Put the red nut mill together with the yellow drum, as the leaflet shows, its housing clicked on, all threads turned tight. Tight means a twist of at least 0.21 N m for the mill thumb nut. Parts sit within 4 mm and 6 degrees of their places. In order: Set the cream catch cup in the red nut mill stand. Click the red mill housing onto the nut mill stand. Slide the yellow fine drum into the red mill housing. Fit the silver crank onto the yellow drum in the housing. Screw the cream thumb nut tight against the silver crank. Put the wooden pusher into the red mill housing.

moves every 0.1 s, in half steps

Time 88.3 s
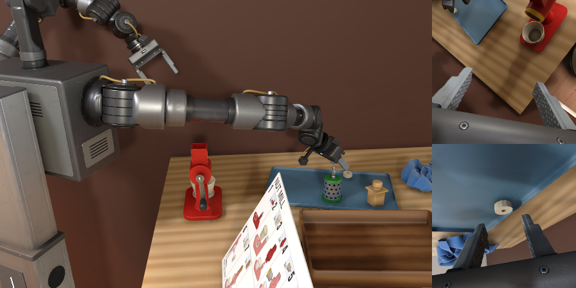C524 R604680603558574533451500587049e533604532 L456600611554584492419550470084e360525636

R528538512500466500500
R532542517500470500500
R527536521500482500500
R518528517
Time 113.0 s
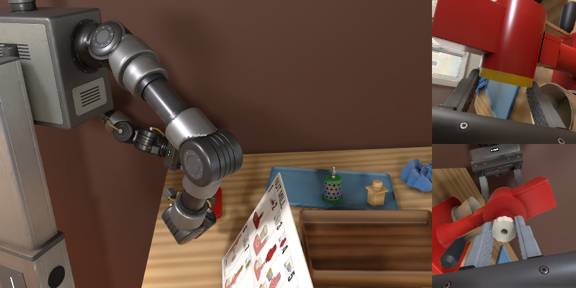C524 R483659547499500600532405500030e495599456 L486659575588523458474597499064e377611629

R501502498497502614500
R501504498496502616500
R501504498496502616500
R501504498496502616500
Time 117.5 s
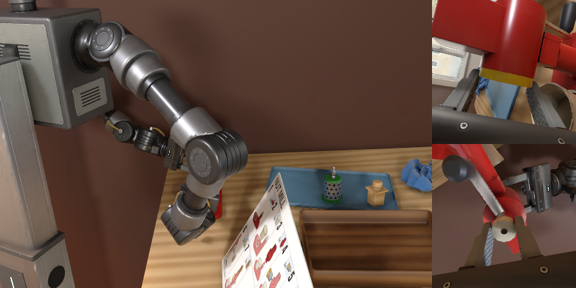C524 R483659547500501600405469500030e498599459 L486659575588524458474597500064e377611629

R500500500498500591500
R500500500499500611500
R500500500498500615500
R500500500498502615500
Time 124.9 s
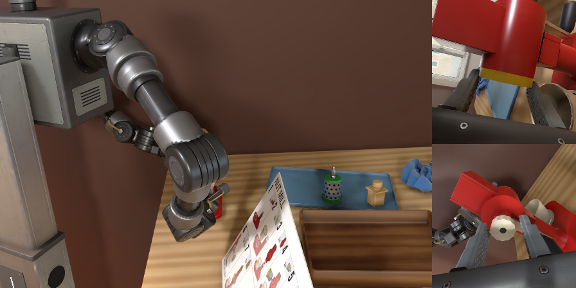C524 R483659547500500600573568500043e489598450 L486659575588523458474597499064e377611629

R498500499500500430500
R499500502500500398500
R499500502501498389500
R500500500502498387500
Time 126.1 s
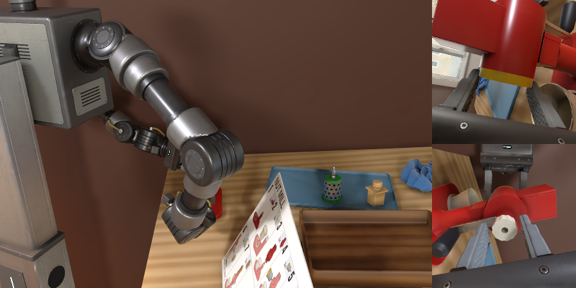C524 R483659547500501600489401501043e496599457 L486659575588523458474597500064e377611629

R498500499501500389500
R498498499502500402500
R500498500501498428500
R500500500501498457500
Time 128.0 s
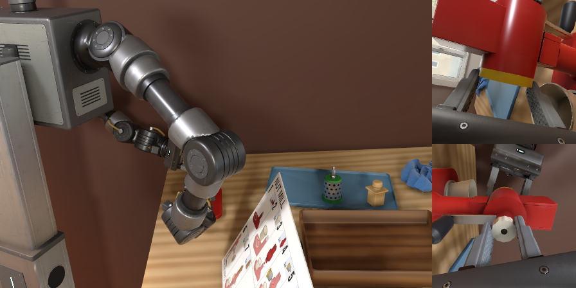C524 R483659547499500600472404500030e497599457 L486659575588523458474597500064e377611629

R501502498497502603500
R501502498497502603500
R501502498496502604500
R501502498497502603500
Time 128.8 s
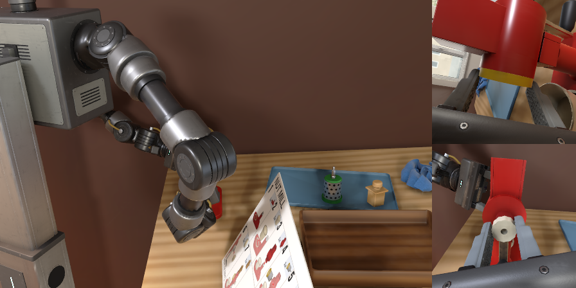C524 R483658547499500600598480501030e492599453 L486659575588523458474597500064e377611629

R500504500497500583500
R498504499497502568500e495498497
R498504499498502557500
R498504499497500547500
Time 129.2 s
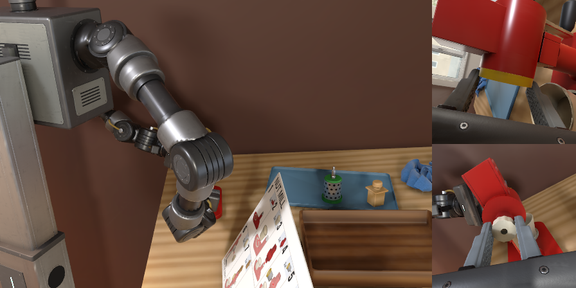C524 R483658547500500600596527501030e491599452 L486659575587524458473596500064e377610629

R498504499498500542500
R498502499497500537500
R498502499498500528500
R498502499499500519500
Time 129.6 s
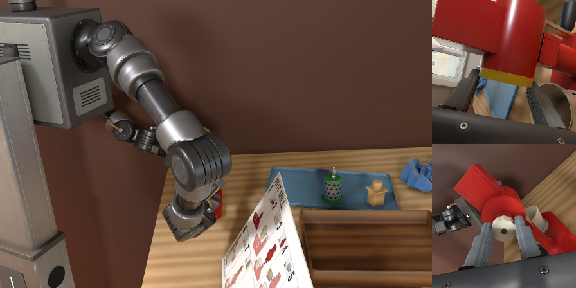C524 R483659547499500600584554500030e490598451 L486659575587525458473596499064e377610630

hold
hold
R498502499499500504518 L500500500502500497520
hold
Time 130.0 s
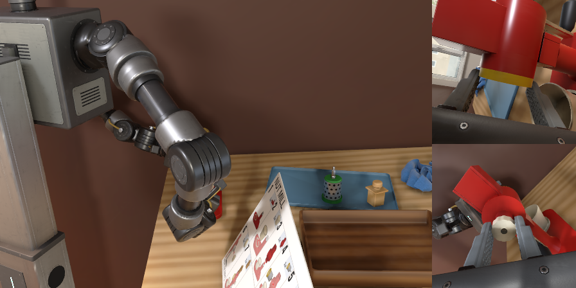C524 R483659547499500600582557500030e490598451 L486659575587525458472596500064e377610630

hold
L500498500
hold
hold
hold
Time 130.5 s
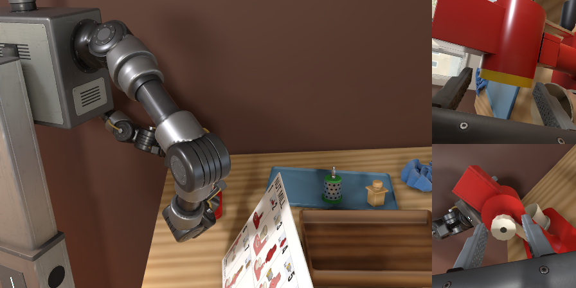C524 R483659547499500600581558500048e490598451 L486659575588524458474596500084e377610629

hold
R500500486 L488496506
R501500467 L472492512
R500498444 L453488523
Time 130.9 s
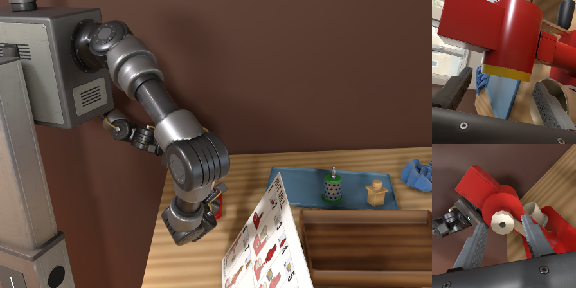C524 R484659542499500600581558500048e489597450 L482658577588524458474596501084e374610632

R500490432 L434484530e451484554
R508458452 L417486540e436482561
R517422485e554432503 L406494545e423486559
R524402514498502499500e592422536 L408498546e422488550
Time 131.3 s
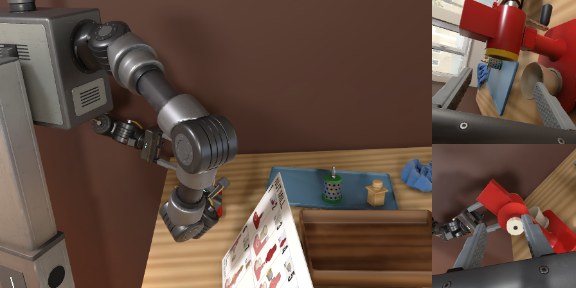C524 R486647534499501600582558500048e493587447 L463656585588524459473596501084e361606645

R532400527496502499500e610420566 L414500543498502499500e426488541
R546412536490506500500e609422585 L438500533e444490529
R559430545484512499500e597426596 L461502517e467494516
R575452557474516499500e585426602 L483500508
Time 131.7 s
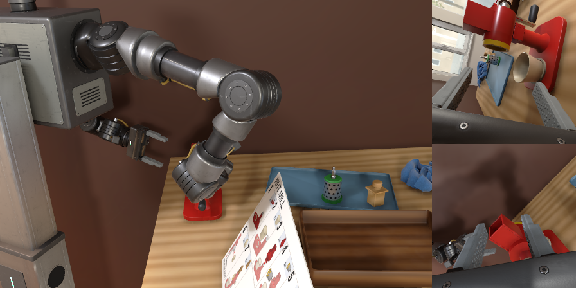C524 R495631541504509599582557491048e517569464 L452656591588524458474597500084e349604651

R589472564467520499500e571420602
R594484567462522498500e551414591 Le501502498
R598488570460524499500e533400579
R605486570456526497500
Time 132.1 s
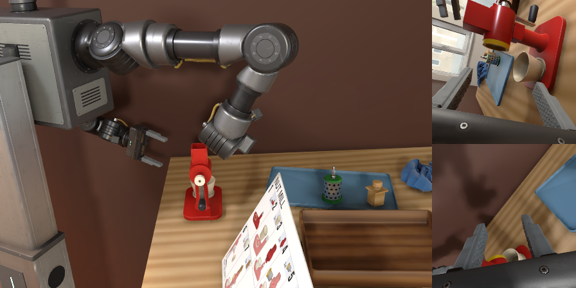C524 R515627556519535592578551464048e529550484 L451656592587524458474597500084e348604652

R598488565456526497500
R591492562460524499500 L498500499
R585490556462522498500e495386628
R564490541472516498500e488410620
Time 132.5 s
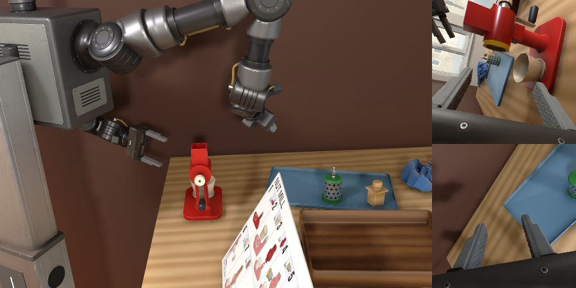C524 R536625569534560572570535438048e530525506 L451656591587524458474597500084e348604652

R537494528483510500500
R516496511
R504498501498502499500
hold
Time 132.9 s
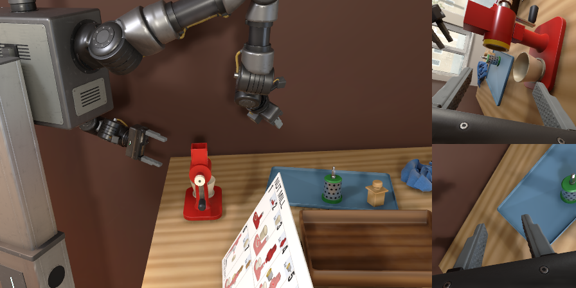C524 R541624572538565566567530432048e529518517 L451656592587524458474597500084e348604652

hold
R499500502
hold
L499500502
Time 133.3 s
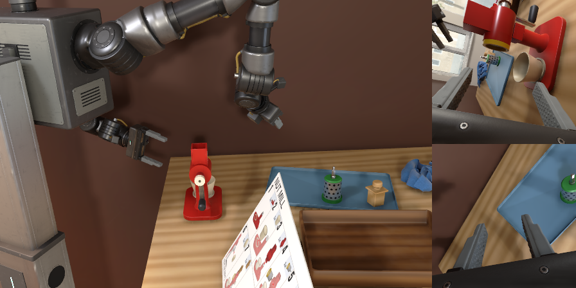C524 R541624573538565566567530432048e529518517 L451656592587524458474597500084e348604652

R497500501 L499500502
hold
hold
hold
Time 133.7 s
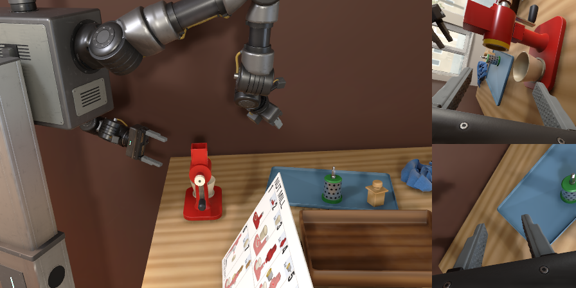C524 R540624573538565566567530432048e529518517 L451656592587524458474597500084e348604652

hold
R500508500e499506504 L500510500e500508500
R500524500e499522504 L500524500e500524500
R500540500e499538502 L501540498e500540500
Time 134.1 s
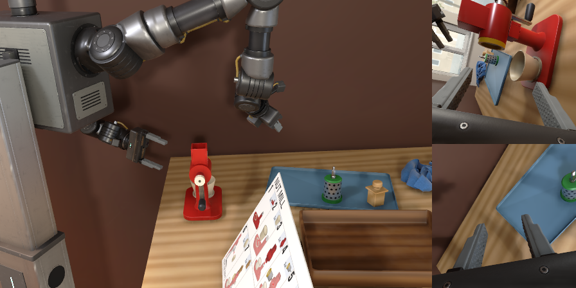C524 R540628573538565566567530432048e529521518 L451660592587524458474597500084e348607652

R500550500e501548498 L500550500e499548497
R500556500e503554495 L500554500e499552494
R500552500e502550497 L500552500e499548497
R500542500500500500500e500542500 L500544500e500544500
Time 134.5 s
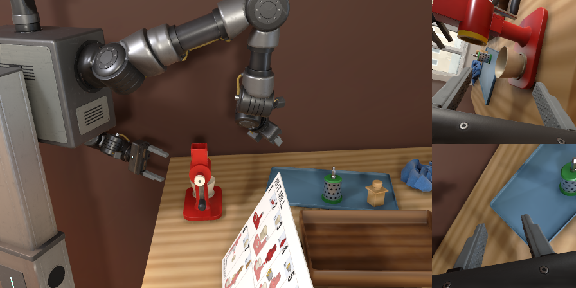C524 R541640573538565566567530432048e529532517 L451671592587524458474597500084e348618651

R499536502e498534503 L499538502e499538502
R499526502e494524505 L499526502e498530506
hold
hold
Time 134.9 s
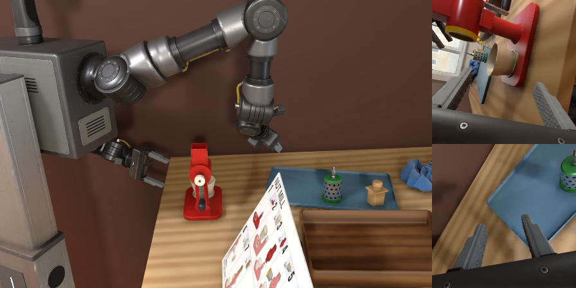C524 R541644573537565566567530432048e528538518 L451676592587524458474597500084e348624652

hold
hold
hold
R500508483493502503503
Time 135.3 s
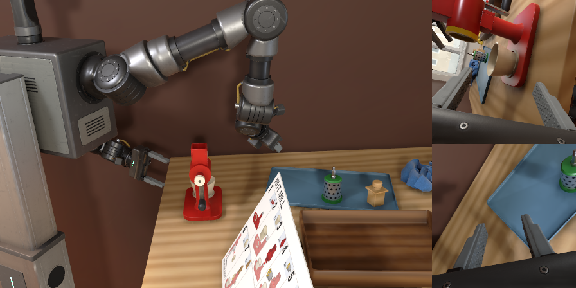C524 R541644573537565566567530432048e529538518 L451676592587524458474597500084e348624652

R499514458487506508500
R501522428478510514500 L498500499
R506532400469516517500e483468542
R524530395471526517500e486476539
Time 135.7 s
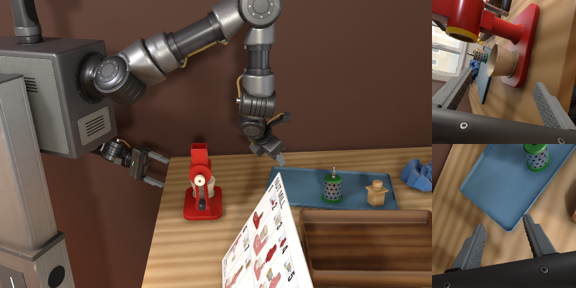C524 R542650555535580549557523421051e526532523 L451676592587524458474597500084e348624652

R549524405480534511500e493486500
R580514422492542502500
R604506433502550494500
R618500441508556488500e508514467
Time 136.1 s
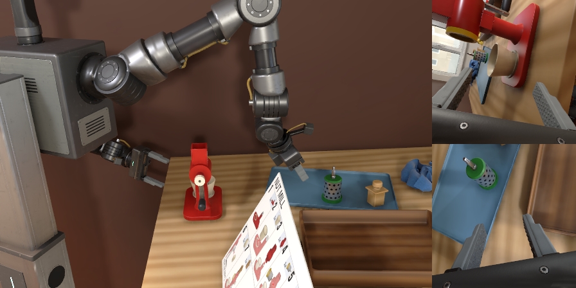C524 R560653538548582532527521406051e526532521 L451676592587524458474597500084e348624652

R620496449512556486500e508518428
R600494460512546486500e502526380
R578496468508536488500e497546352
R567498473506530492500e493566362
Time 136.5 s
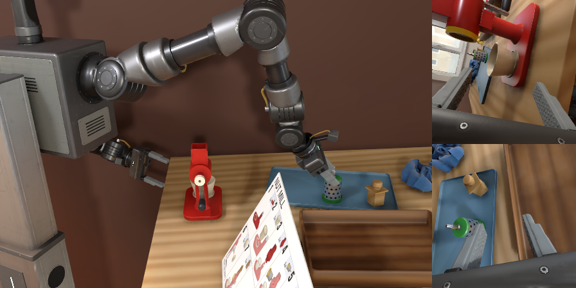C524 R581652529563575520498527404051e526538497 L451676592587524458474597500084e348624652

R571500481505528493500e497582396
R584508495501526491500e506592441
R589512515497518493500e515596479
R583520535489504498500
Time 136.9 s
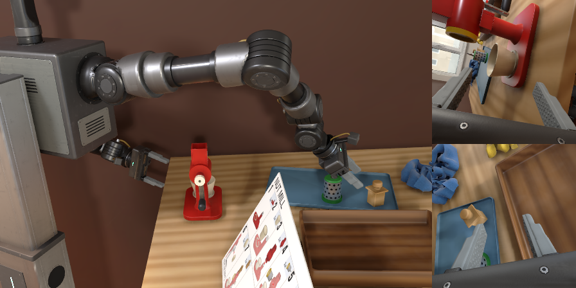C524 R599654529569572510485527405051e527556483 L451676592587524458474597500084e348624652

R570524558484488501500
R555532575479474505500
R546536588474464509500
R538540599472458512500e497662600
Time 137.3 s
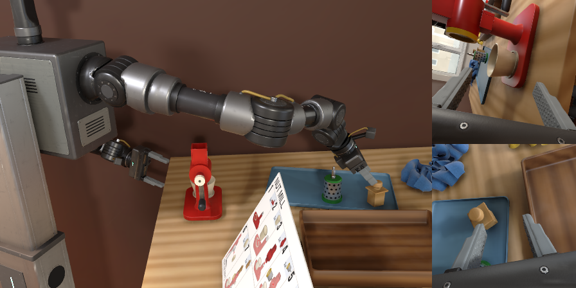C524 R611661545562578511504511401051e528592487 L451676591587524458474597500084e348624652

R530536598476460510500e502602618
R518528576481470506500e504548597
R511512544489482502500
R504502515494492501500
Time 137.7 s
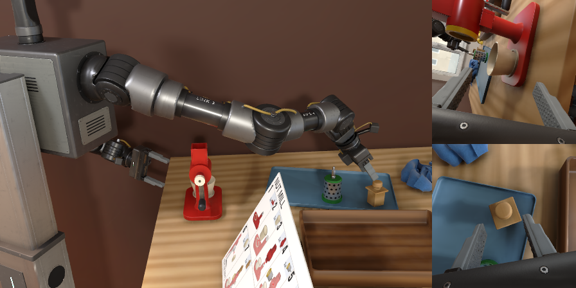C524 R615666559555582513523500403051e529605507 L451676592587524458474597500084e348624652

hold
hold
R502500501
hold
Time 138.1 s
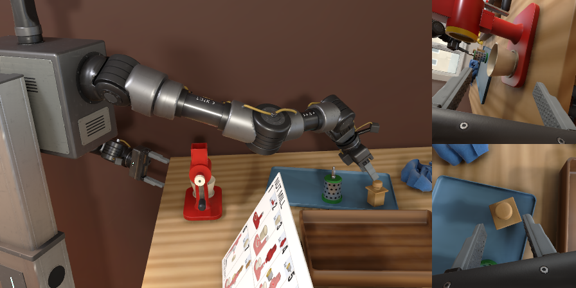C524 R615666559555582513523500403051e529605508 L451676592587524458474597500084e348624652

R503504502
R512514504501500498500
R521528505
R529540508
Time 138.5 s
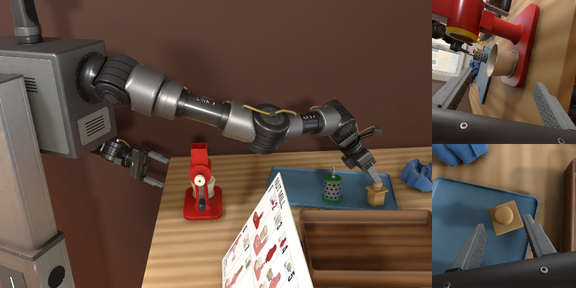C524 R618671560556582513523500403051e529606512 L451676592587524458474597500084e348624652

R530542509
R525536510
R517524507
R508510503
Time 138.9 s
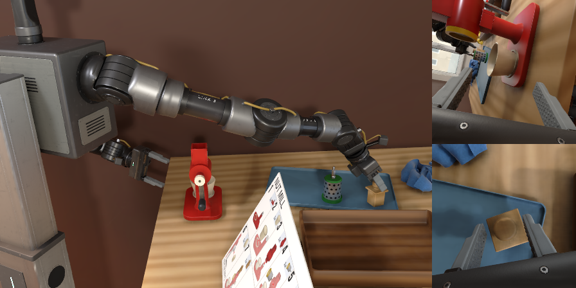C524 R623678561556582513523500403051e529607524 L451676592587524458474597500084e348624652

R501502498
hold
R501498498500502500471
R500500500
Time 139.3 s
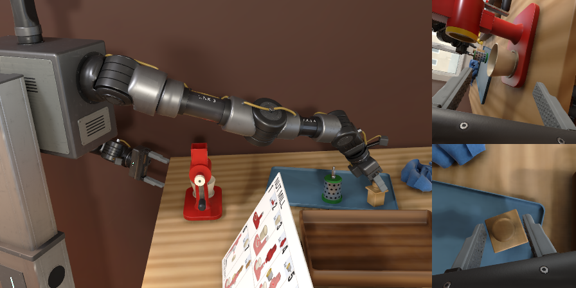C524 R623678561556582513522500403044e529607525 L451676592587524458474597500084e348624652

R499500502
hold
hold
hold
R500498500500500500492
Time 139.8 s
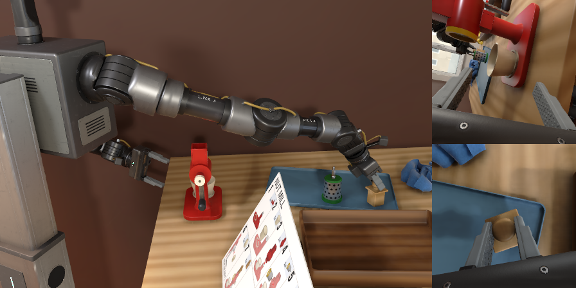C524 R623678561556582513522500403029e529607525 L451676592587524458474597500084e348624652

hold
hold
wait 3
R499498497
hold
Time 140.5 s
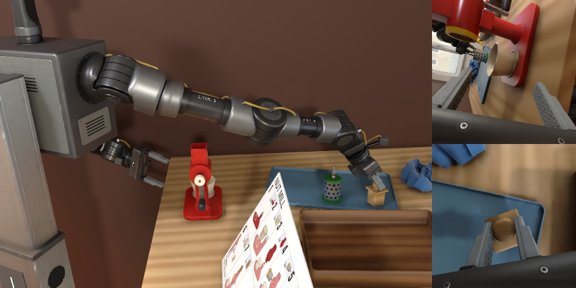C524 R623678561556582513522500403029e529607525 L451676592587524458474597500084e348624652

hold
hold
R500480500
R498456499498496499500
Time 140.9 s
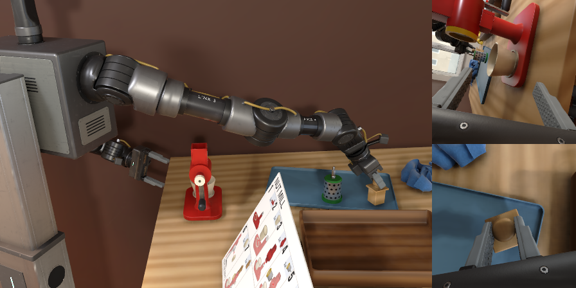C524 R624675561556582513523500403029e529606524 L451676592587524458474597500084e348624652

R487426498493482495500
R472402495486466493500
R454390493476446489500
R442388492470430487500
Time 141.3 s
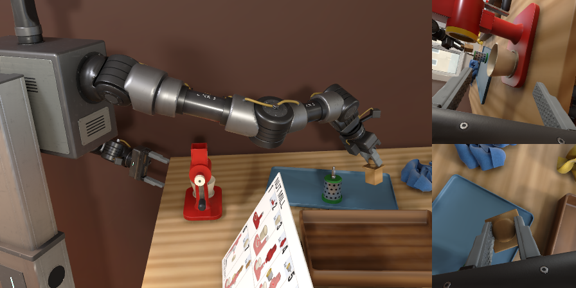C524 R616654560557580519551484415029e531600507 L451676592587524458474597500084e348624652

R433388495467422487500
R427394496467422487500
R418406499472422488500
R408416503477422491500
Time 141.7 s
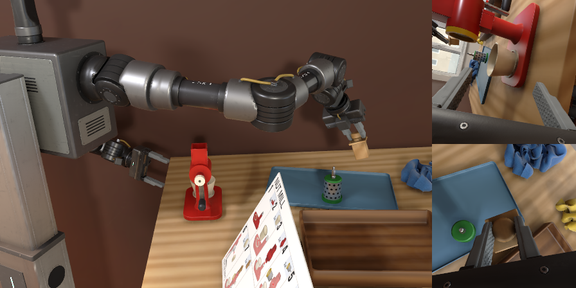C524 R600632560550580532585462462029e530583489 L451676592587524458474597500084e348624652

R398428507480422494500
R389442513485424497500e478398451
R377456517490424500500e473414455
R367462520491424503500e475430466
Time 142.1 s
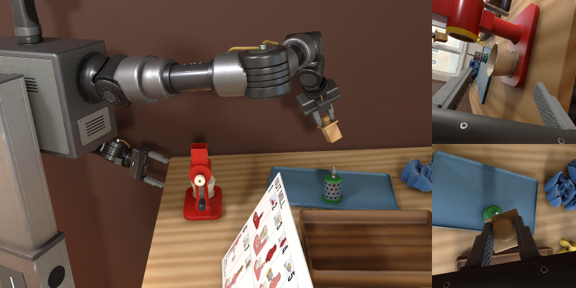C524 R575621563530583546589458517029e526561478 L451676592587523458474597500084e348624652

R365468519492426504500e481456478
R362470517493424507500e487470487
R361470516493424507500
R362472517493426507500
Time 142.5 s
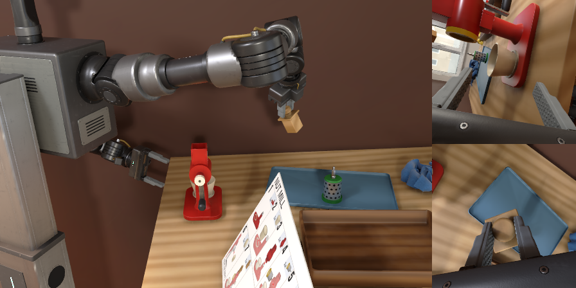C524 R546614567500587549568464564029e523553475 L451676592587524458474597500084e348624652

R362476514492432509500
R362480510488440514500e513488531
R362490502485454521500e508470537
R363498498481470528500e506460538
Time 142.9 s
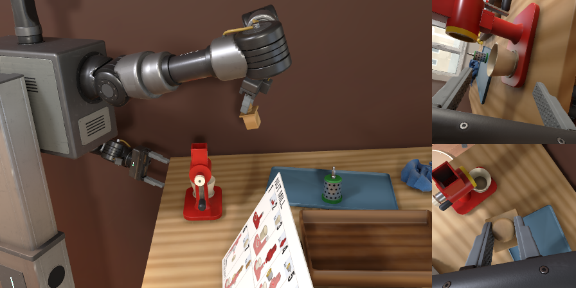C524 R516612568473589535542478588029e525550481 L451676592587524458474597500084e348624652

R361506494476486535500e504460539
R361514490473496540500
R375518487475494536500
R396518482482484529500
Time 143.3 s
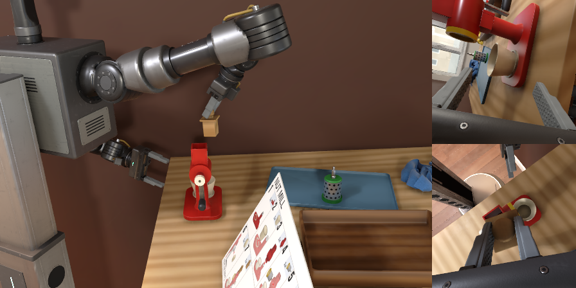C524 R488615566449584516537505593029e526543490 L451676592587524458474597500084e348624652

R433518478500466514500
R470516477515454503500
R490510483514468500500
hold
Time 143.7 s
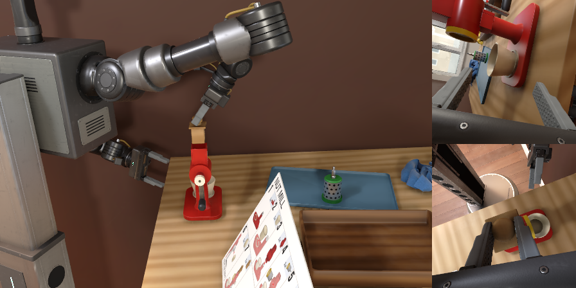C524 R482618562443582508514500599029e527542494 L451676592587524458474597500084e348624652

hold
hold
hold
hold
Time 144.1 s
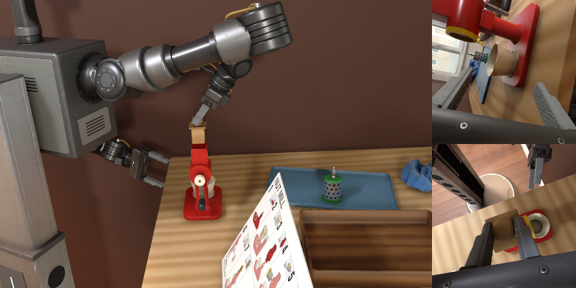C524 R482618562443582508514500599029e527542494 L451676592587524458474597500084e348624652

R499512502
R501524503
R501528503
R502524501
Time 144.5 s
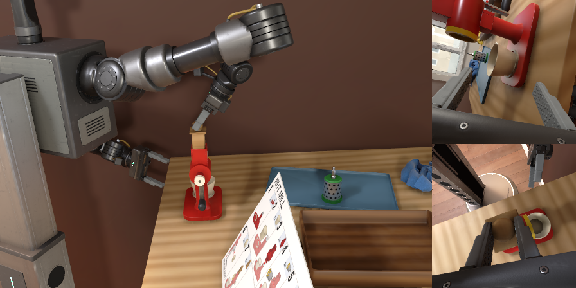C524 R482623562443582508514500599029e528543496 L451676592587524458474597500084e348624652

R500512500
hold
hold
R500512500
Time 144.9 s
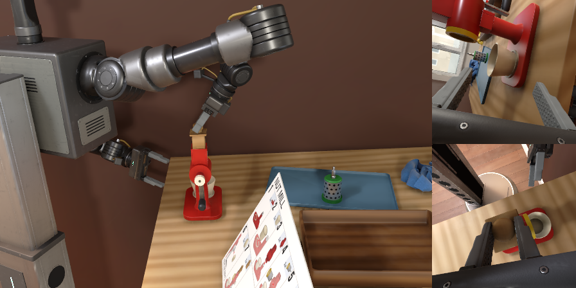C524 R482624562443582508514500599029e528544496 L451676592587524458474597500084e348624652

R500528500
R500538500
R500540500
R500534500
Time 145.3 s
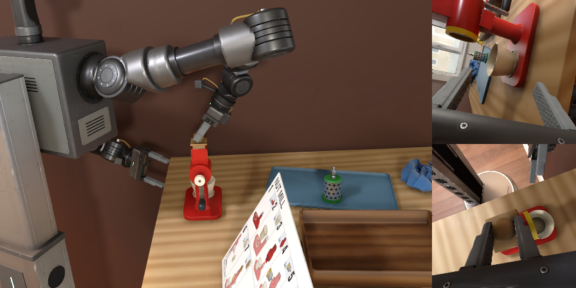C524 R482633562443582508514500599029e529546499 L451676592587524458474597500084e348624652

R498522499
R498510499
hold
R500502500
hold
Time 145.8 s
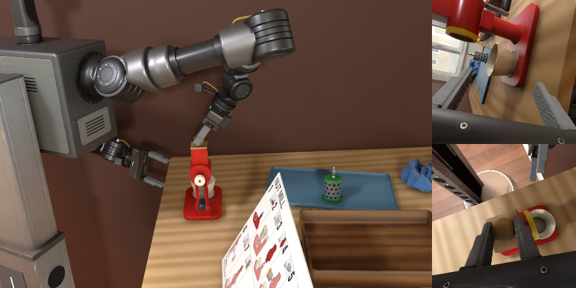C524 R482634562443582508514500599029e530547500 L451676592587524458474597500084e348624652

R500502500500502500522
hold
hold
hold
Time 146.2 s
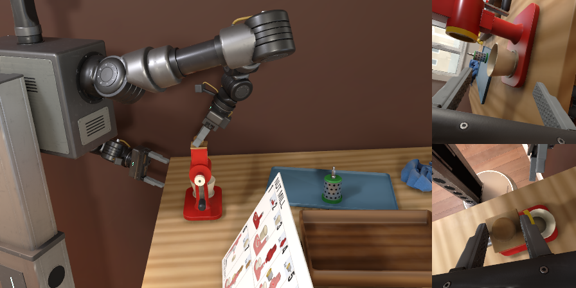C524 R482635562443582508515500599044e530547500 L451676592587524458474597500084e348624652

hold
hold
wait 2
R511482498
R524460497500500500540
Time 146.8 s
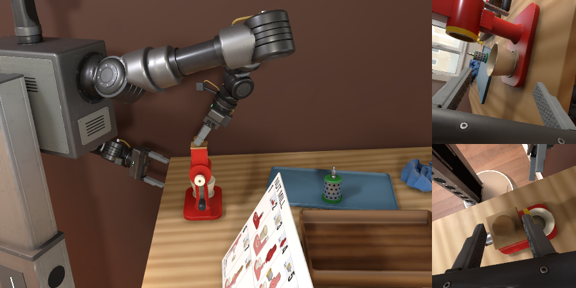C524 R484632562443582509515500599051e530547499 L451676592587524458474597500084e348624652

R527428497500498500540
R521400498500498500540
R511382498500500500540
R501382498e474456475
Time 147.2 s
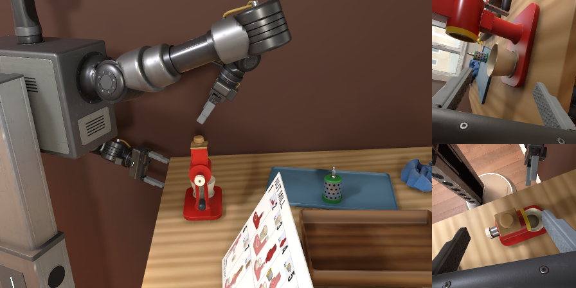C524 R488610562443582509515499599107e526541491 L451676592587524458474597500084e348624652

R497408501e480464486
R497440501
R500472500
hold
